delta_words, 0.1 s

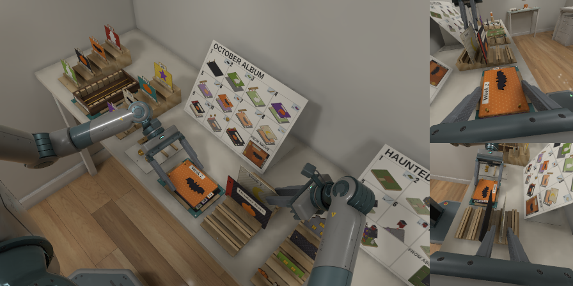R 212 791 450, -43 79 43, 71 0 71, 30. L -50 889 570, 60 53 -60, -71 0 -71, 109. Base. Camera 922, 4 78 63, 100 -5 0

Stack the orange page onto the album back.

R right 0 L down 1 tipaway 0 open 12 B500500500
